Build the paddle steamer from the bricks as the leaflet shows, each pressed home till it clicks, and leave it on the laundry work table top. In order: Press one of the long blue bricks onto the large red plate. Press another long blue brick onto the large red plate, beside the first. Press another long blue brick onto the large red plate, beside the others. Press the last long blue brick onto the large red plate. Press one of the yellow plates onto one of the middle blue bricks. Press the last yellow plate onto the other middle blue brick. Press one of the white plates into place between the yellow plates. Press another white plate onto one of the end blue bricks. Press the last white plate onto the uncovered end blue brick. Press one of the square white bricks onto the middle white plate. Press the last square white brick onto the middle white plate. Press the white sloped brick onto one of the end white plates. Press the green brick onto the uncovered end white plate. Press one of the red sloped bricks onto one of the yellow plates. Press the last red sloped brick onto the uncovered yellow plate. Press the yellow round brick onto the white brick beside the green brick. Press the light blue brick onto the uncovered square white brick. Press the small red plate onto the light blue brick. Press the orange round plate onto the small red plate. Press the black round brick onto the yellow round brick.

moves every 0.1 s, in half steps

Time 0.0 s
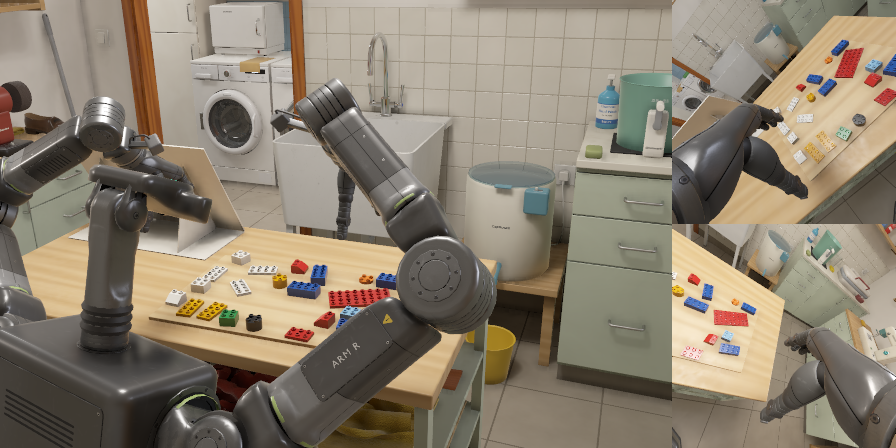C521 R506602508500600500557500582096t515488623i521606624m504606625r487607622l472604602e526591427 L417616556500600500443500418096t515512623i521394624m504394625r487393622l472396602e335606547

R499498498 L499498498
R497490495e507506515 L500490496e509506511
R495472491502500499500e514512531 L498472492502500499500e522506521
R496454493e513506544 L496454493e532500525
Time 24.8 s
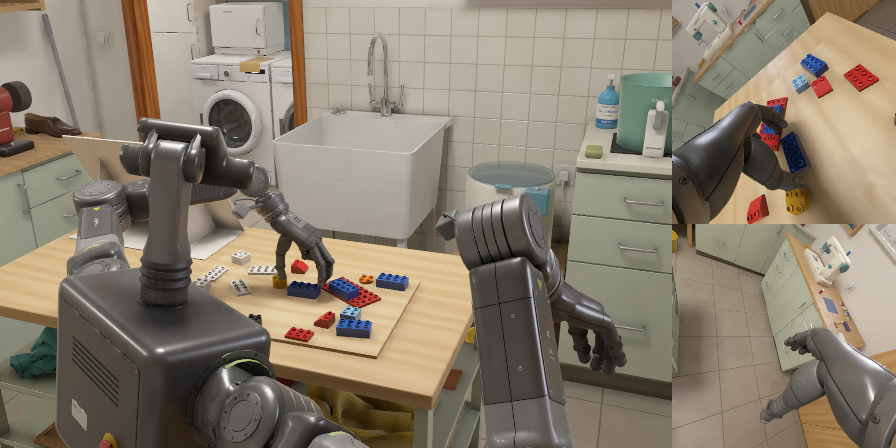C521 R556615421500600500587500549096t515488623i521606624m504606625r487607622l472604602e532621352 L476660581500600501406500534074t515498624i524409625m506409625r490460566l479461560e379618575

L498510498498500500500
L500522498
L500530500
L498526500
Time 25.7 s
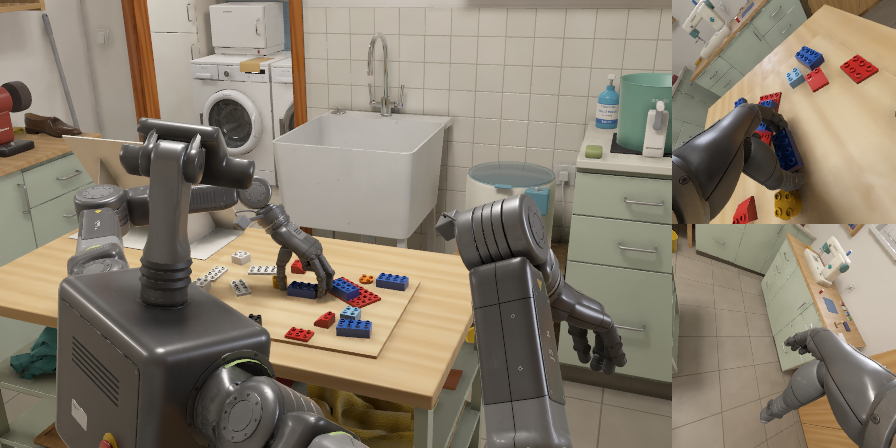C521 R556615421500600500587500549096t515488623i521606624m504606625r487607622l472604602e532621352 L476667581500600500406500534074t515498624i524409625m506409625r490460566l479461560e379620575

L500504500
L500508500
L498506500
L498502500
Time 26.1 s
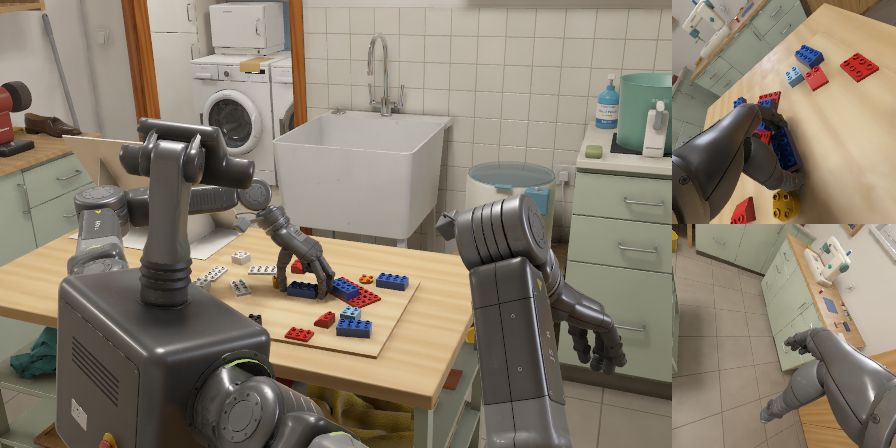C521 R556615421500600500587500549096t515488623i521606624m504606625r487607622l472604602e532621352 L476668581500600500406500534074t515498624i524409625m507409625r490460566l479461560e379620575

L498502500500498500500
hold
hold
L498492500m499500501
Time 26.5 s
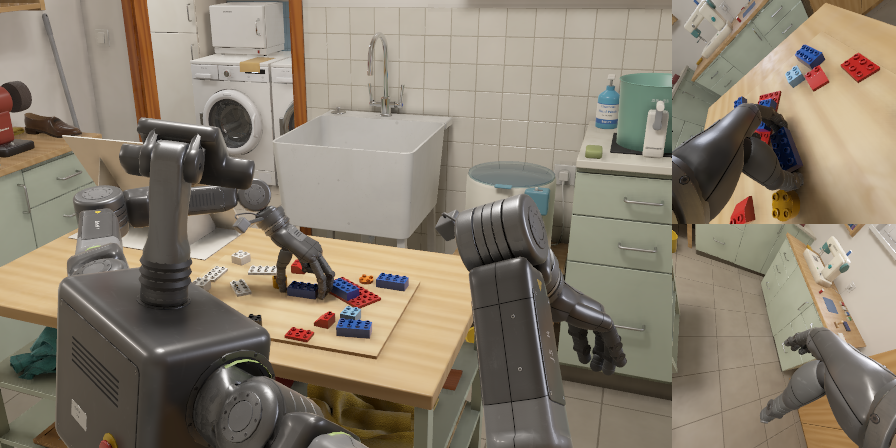C521 R556615421500600500587500549096t515488623i521606624m504606625r487607622l472604602e532621352 L476668581501600500406501533074t515498624i524409625m507409625r490460566l479461560e378621575

L500482500502502502500t500496500i500504500m500503501
L500484500t500494500i500506500m500505500
Lt500494500i500506500
Lt500494500i500506500m500505500
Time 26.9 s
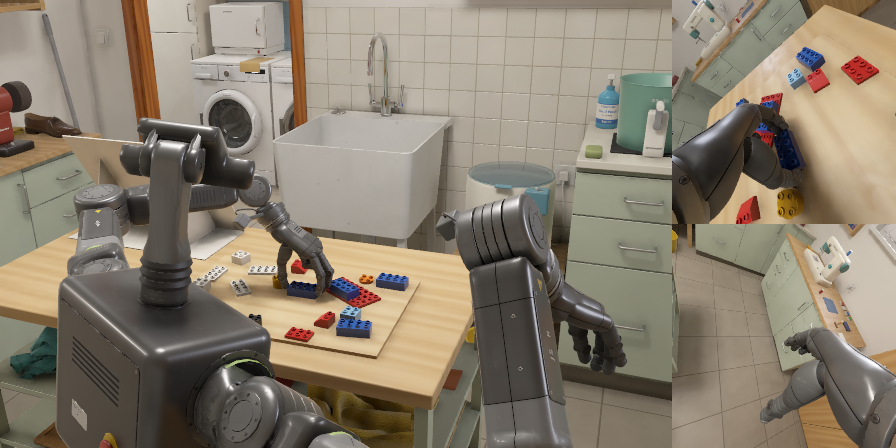C521 R556615421500600500587500549096t515488623i521606624m504606625r487607622l472604602e532621352 L476666581500600501406500534063t515492624i524415625m506413625r490460566l479461560e379620575

Lt500495500i500506500m500505500
Lt500500501i500501500m500505500
Lt501491500i499504500
Lt502471496i499512499m500511498r500500498l500500498
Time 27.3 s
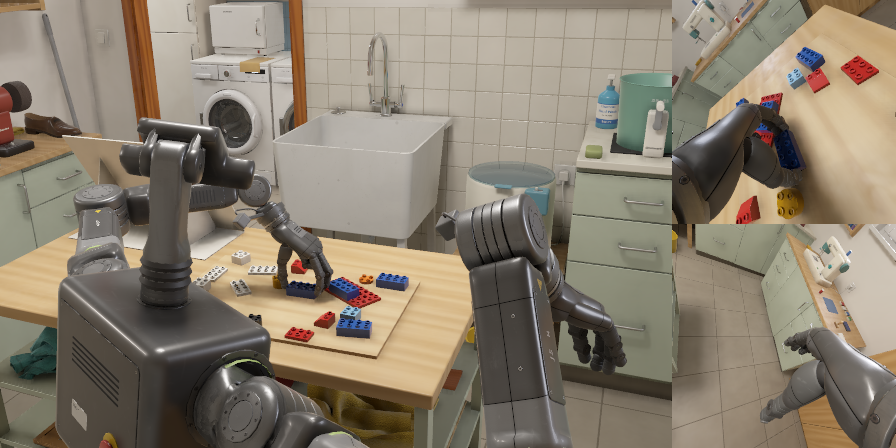C521 R556615421500600500587500549096t515488623i521606624m504606625r487607622l472604602e532621352 L476666581500600501406500534059t515491625i524417625m506417626r490460566l479461560e379620575

Lt504455488i498521497m499519495r500500497l501500497
Lt504452486i498524496m499522494r500500497
Lt504452485i498527495m499524493r500500497l501499497
Lr500500497
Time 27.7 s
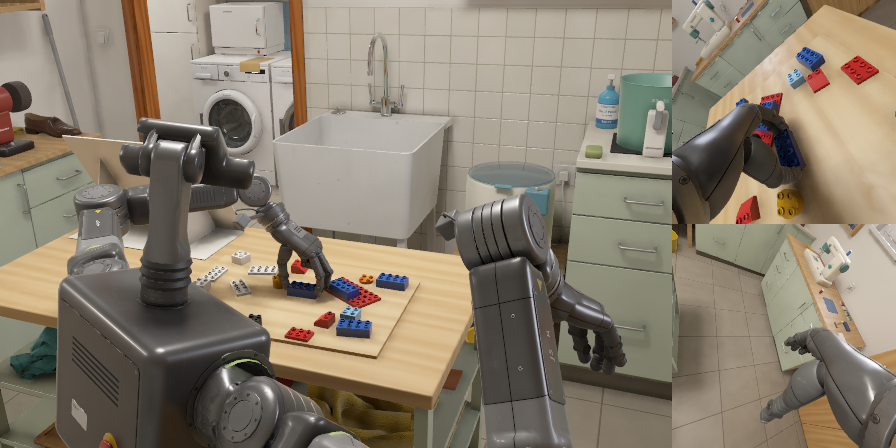C521 R556615421500600500587500549096t515488623i521606624m504606625r487607622l472604602e532621352 L476666581500600501406500534057t515489625i524417625m506417625r490460562l479460556e379620575

Lr500500497l500500498
Lr500500497l500500498
hold
Lr500499497l500499498
hold
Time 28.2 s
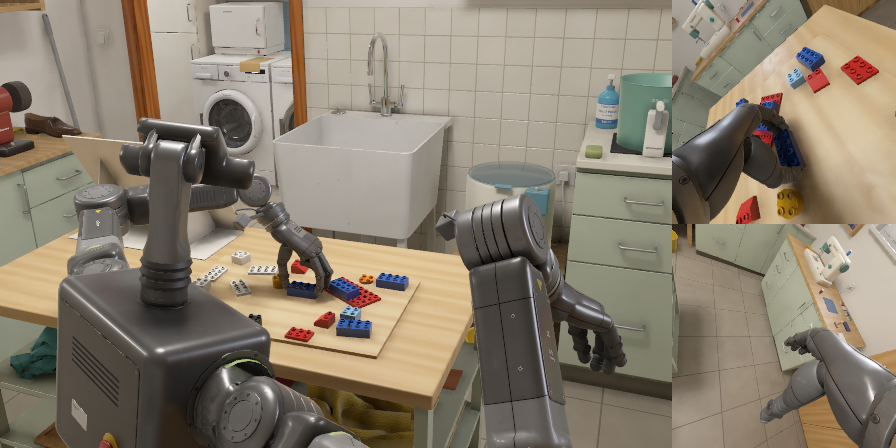C521 R556615421500600500587500549096t515488623i521606624m504606625r487607622l472604602e532621352 L476666581500600501406499534057t515489625i524417625m506417625r490460559l479460553e379620575

L500498500
Lr499499499l500499499
hold
hold
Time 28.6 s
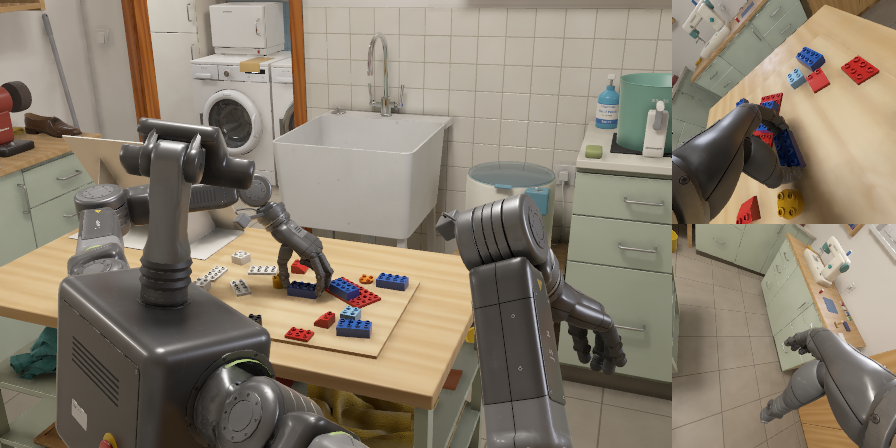C521 R556615421500600500587500549096t515488623i521606624m504606625r487607622l472604602e532621352 L476666581500600501406499534057t515489625i524417625m506417625r490458556l478458551e379620575

L500480498
L502458500500502500500
L514440501500508500500
L532440503500518500500
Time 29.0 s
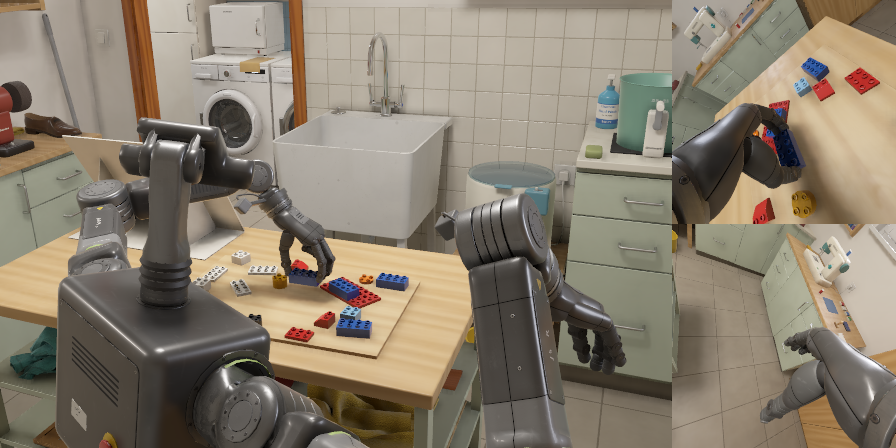C521 R556615421500600500587500549096t515488623i521606624m504606625r487607622l472604602e532621352 L478657581500600501407500538057t515489625i524417625m506417625r490458556l478458551e381618575

L563462506500536500500
L589484507500552502500e628482515
L591500507500554502500e635486506
L581502506500548500500
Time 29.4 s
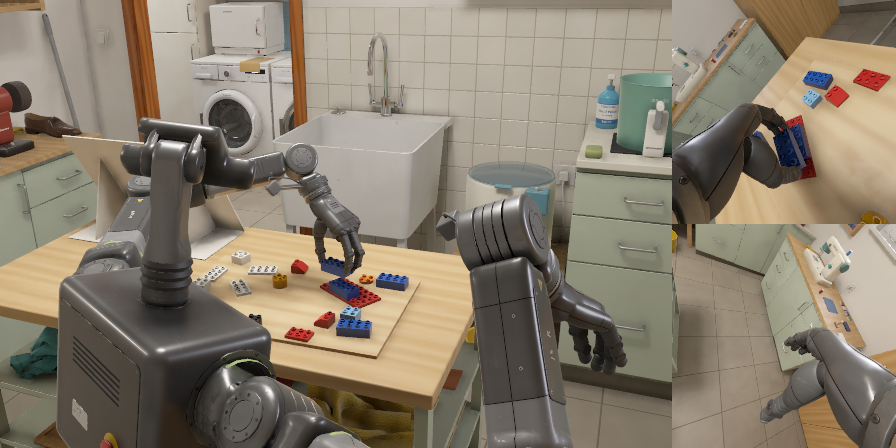C521 R557615421500600500587500549096t515488623i521606624m504606625r487607622l472604602e532621352 L493654583499600500423499564057t515489625i524417625m506417625r490458556l478458551e405614578

L563510504500538498500
L542518502502526498500t503453484r500499499
L520522502502514500500
L504516502
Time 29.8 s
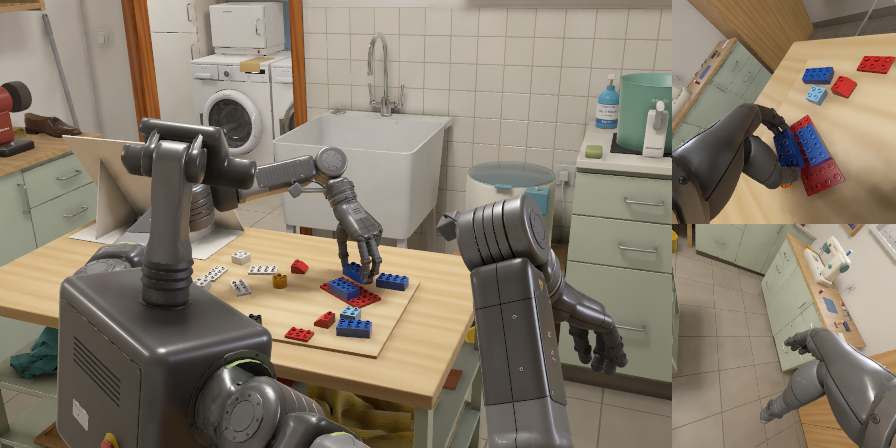C521 R557615421500600500587500549096t515488623i521606624m504606625r487607622l472604602e532621352 L504658583499600501438499579057t514489624i524417625m506417625r490457556l478458551e421616576

L498508502
hold
L498498500
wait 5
L496496500
